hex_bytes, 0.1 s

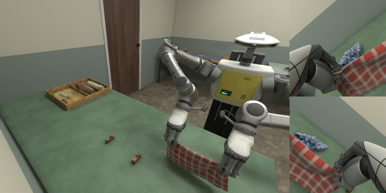R 144 460 405, -13 98 -17, -54 -21 -81, 0, tips 18 48 132, 25 62 135, 6 64 135, -11 58 131. L 305 458 287, -12 98 -17, 61 21 77, 0, tips 19 -51 130, 25 -64 135, 6 -60 133, -12 -58 131. Base. Camera 1410, 1 50 87, 100 -3 0

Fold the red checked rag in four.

800800800800800800FFF800800800800800800800800800800800800800800800800800800FFF800800800800800800800800800800800800800800800
